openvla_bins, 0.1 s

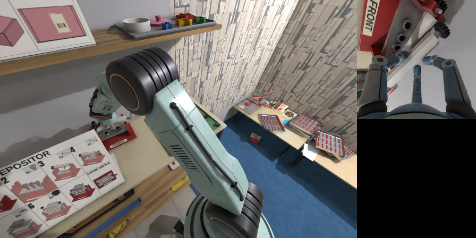R -391 7 733, -37 19 91, -47 -88 -1, 30, tips 0 -28 146, 12 17 143, -16 12 144. Base. Camera 1543, 0 -69 -73

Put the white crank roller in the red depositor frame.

128 128 128 128 128 128 65 128 126 128 129 129 128 126 129 128 128 128 128
